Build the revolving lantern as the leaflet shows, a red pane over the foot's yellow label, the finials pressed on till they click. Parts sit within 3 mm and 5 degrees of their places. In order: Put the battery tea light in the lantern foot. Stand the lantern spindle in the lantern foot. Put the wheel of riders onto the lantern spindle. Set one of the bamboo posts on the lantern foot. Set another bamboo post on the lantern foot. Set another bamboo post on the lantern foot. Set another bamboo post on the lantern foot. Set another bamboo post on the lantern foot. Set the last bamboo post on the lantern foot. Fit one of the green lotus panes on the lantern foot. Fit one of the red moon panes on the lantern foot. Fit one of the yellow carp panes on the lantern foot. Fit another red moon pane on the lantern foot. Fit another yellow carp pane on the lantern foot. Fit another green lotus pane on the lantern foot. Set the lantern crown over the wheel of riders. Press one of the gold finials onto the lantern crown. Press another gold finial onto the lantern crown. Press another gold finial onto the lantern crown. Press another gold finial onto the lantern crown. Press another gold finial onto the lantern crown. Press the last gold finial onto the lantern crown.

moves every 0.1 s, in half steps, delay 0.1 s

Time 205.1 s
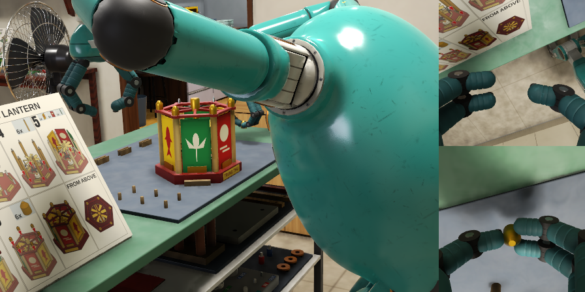C515 R514596664502600498576497435008t500485630i512510631m488509631e585521671 L450549492500600500585500553029t500524630i512477631m488477631e475512425

R477420441499498498500
R477428433t500503499
R477432429t500504498i500497498e459478497
R478436425499500498500
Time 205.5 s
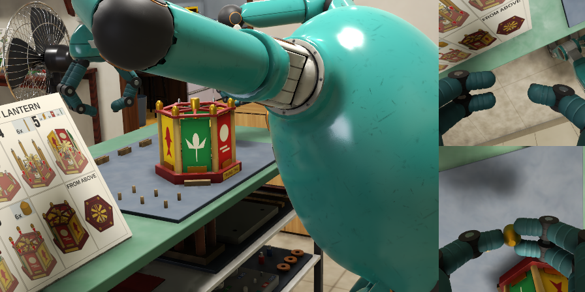C515 R509578651503600497576496435008t500485630i512510631m488509631e580518671 L450549492500600500585500553029t500524630i512477631m488477631e475512425

R477440421m500497498
R471448419
R465458419
R460472420499500498500
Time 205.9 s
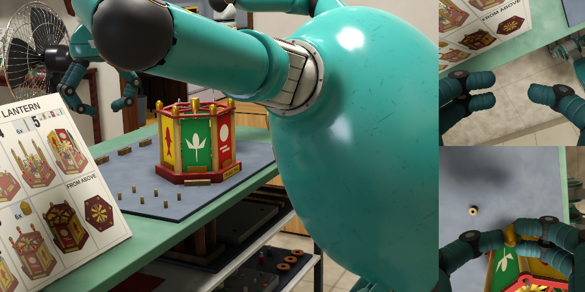C515 R504565634504600497576495435008t500485629i512510630m488509630e568513669 L450549492500600500585500553029t500524630i512477631m488477631e475512425

R461486426t500502499i500497499m500498499e426488481
R470498446498500499500
R477504464
R485504479
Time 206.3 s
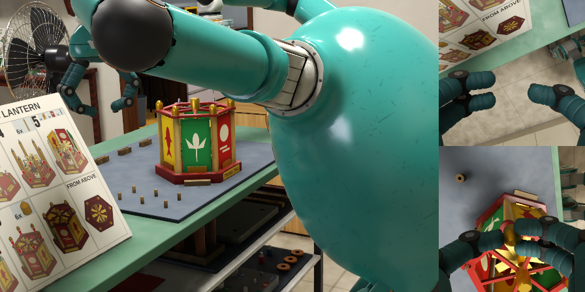C515 R496561619506600496576494435008t500485629i512510631m488509630e552511665 L450550492500600500585500553029t500524630i512477631m488477631e475512425

R493504488
R497502495
hold
hold
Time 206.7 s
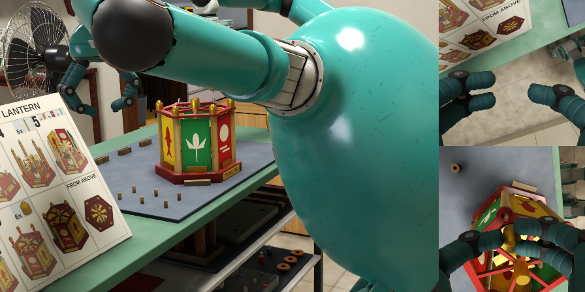C515 R494562615505600496576493435008t500484630i512510631m488509630e548511664 L450549492500600500585500553029t500524630i512477631m488477631e475512425

R500510508
R502518515
R503520511
R501520502
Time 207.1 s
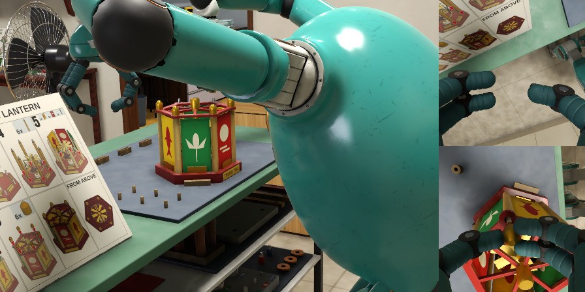C515 R494564617505600496576493435008t500484630i512510631m488509630e549512665 L450549492500600500585500553029t500524630i512477631m488477631e475512425

R498516499
R498512499
R500510500
R500510500
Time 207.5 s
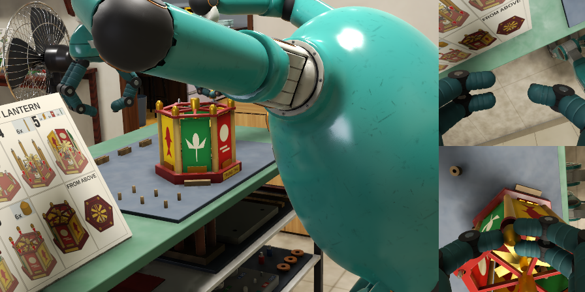C515 R494568617505600496576493435008t500484630i512510631m488509630e549514665 L450549492500600500585500553029t500524630i512477631m488477631e475512425

hold
hold
hold
Rt500506497i500495497m500496498
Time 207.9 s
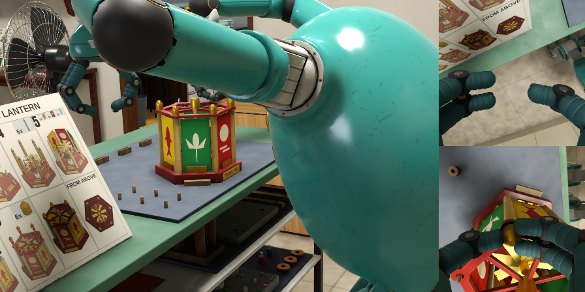C515 R494569617505600496576493435008t500484629i512510631m488509630e549515665 L450549492500600500585500553029t500524630i512477631m488477631e475512425

Rt500510495i500492495m500492496
Rt500513492i500489493m500489494
R500502500
R500508500t500513493i500488494m500489494
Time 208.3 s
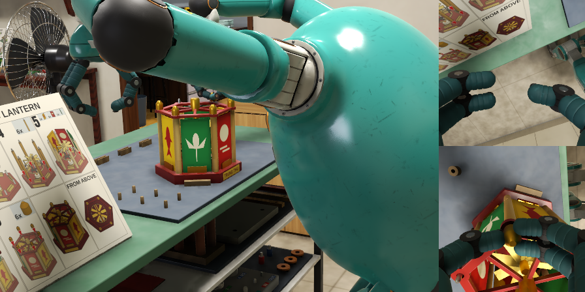C515 R494569617505600496576493435007t500486629i512509630m488509630e549515665 L450549492500600500585500553029t500524630i512477631m488477631e475512425

R502512501
R502516501t500514492i500488493m500488493
R500520500t500515491i500486492m500487492
Rt500517489i500485491m500485491
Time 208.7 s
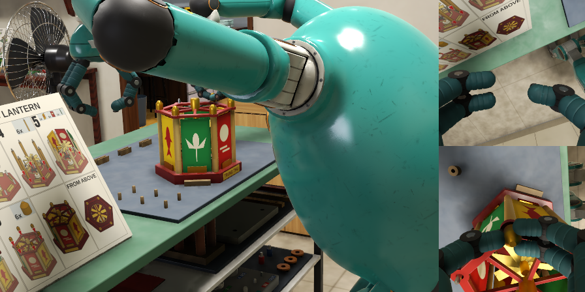C515 R494569617505600496576494435006t500486629i512509630m488509630e550515666 L450549492500600500585500553029t500524630i512477631m488477631e475512425

R502516501t500518488
R502510501499500498500
R502502501
R502496501
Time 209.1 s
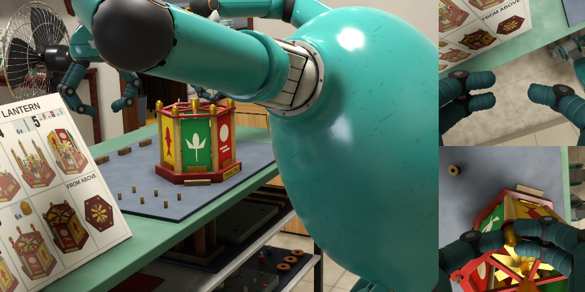C515 R494569617505600496576494435007t500486629i512509630m488509630e549515666 L450549492500600500585500553029t500524630i512477631m488477631e475512425

R502492501
R500492500t500515490i500487492m500487492e502490499
Rt500513492i500489493m500489493
R500498500
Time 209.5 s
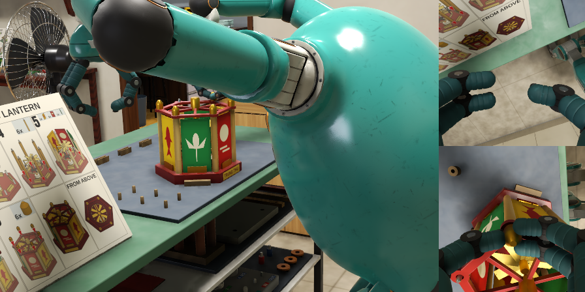C515 R494568617505600496576493435006t500486629i512509630m488509631e550514665 L450549492500600500585500553029t500524630i512477631m488477631e475512425

hold
hold
R500504500t500510494i500491495m500491495
R500506500t500503498i500497498m500497498
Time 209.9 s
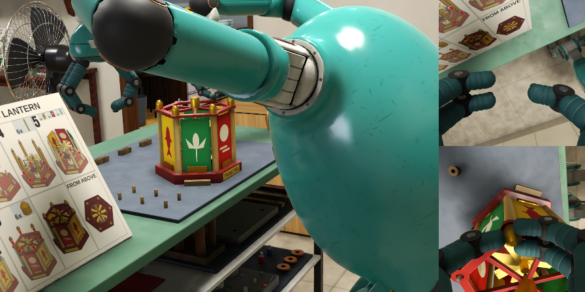C515 R494568617505600496576493435006t500486629i512509630m488509631e550514665 L450549492500600500585500553029t500524630i512477631m488477631e475512425

R500506500t500499500i500501500m500501500
R500502500t500498500i500502500m500502500
Rt500497500i500503500m500504500
R500496500t500496500i500504500m500504500
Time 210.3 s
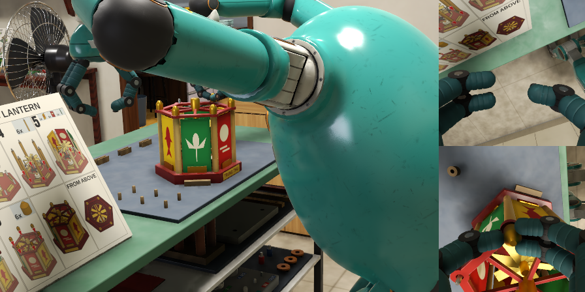C515 R494569617505600496576493435010t500484629i512511631m488511631e550514666 L450549492500600500585500553029t500524630i512477631m488477631e475512425

R500490500t500488500i500514500m500515500
R500482500t500487500i500517500m500517500
R500474500t500490500i500514500m500514500
R499468502i500507500
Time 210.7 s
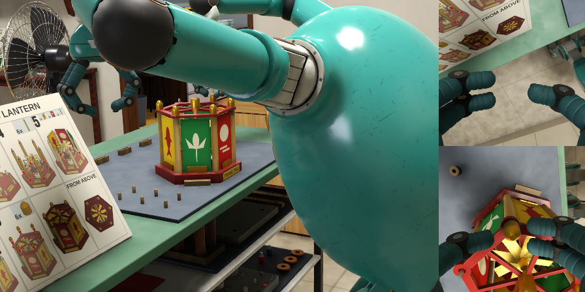C515 R494566617505600496576493435035t500473629i512524631m488524631e550514665 L450549492500600500585500553029t500524630i512477631m488477631e475512425

R497472512500504500500t500499500
R490476526500506500500
R481484551500510500500
R475494572502514501500
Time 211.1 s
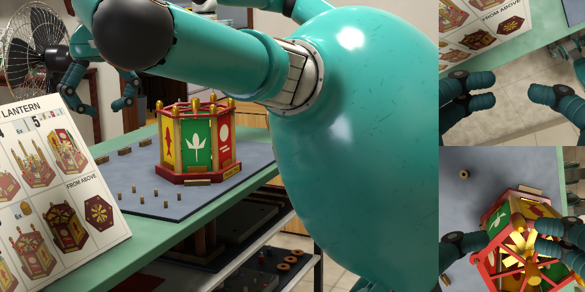C515 R492560622505600495574493433042t500470629i512528631m488529631e551512665 L450549492500600500585500553029t500524630i512477631m488477631e475512425

R471510585502516501500e517506507
R468524591501518502500e509508505
R469538587501518502500
R471552581502518501500
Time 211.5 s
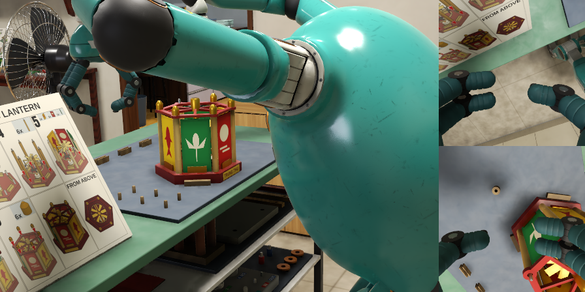C515 R486563641504600495564494424042t500470629i512528631m488529631e554513666 L450549492500600500585500553029t500524630i512477631m488477631e475512425

R472560577502518501500
R473564573501518502500
R472562575501518502500
R471558579502518501500
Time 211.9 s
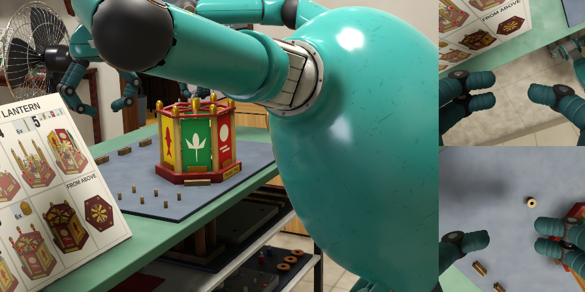C515 R480577658503600495553495416042t500470629i512528631m488529631e553520668 L450549492500600500585500553029t500524630i512477631m488477631e475512425

R471556581502518501500
R471554579501516502500e471522494
R471552579501516502500
R471550579504518501500
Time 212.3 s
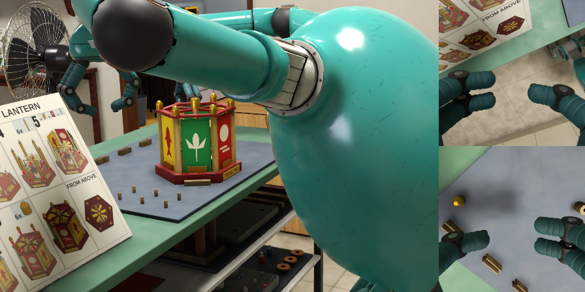C515 R474589676502600495542495409042t500470629i512528631m488529631e547526667 L450549492500600500585500553029t500524630i512477631m488477631e475512425

R476548570504516501500
R480540557501512502500
R485528539501508502500
R491516523502506501500
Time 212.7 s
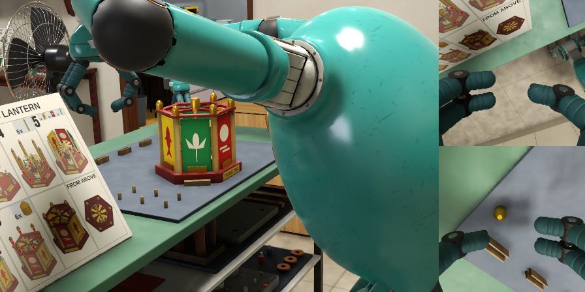C515 R469598690501600496532496405042t500470629i512528631m488529631e537533663 L450549492500600500585500553029t500524630i512477631m488477631e475512425

R497508512
hold
hold
hold
R504506501t500506500i500495499m500495499
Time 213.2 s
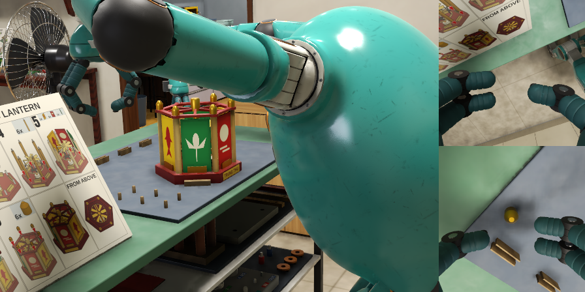C515 R468600692501600497530497405042t500470629i512528631m488529631e534535662 L450549492500600500585500553029t500524630i512477631m488477631e475512425

R508514502
R506526502i500495500m500495500
R502536501t500503500i500495500m500495500
R501536498i500495500m500495500
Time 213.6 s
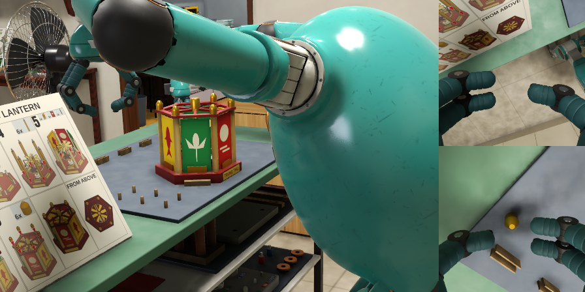C515 R469603693501600497530497405032t500476629i512524630m488525630e536536662 L450549492500600500585500553029t500524630i512477631m488477631e475512425

R500528500i500495500m500495500
R500514500t500502500i500495500m500495500
Rt500503500i500495500m500495500
Rt500504500i500495500m500495500
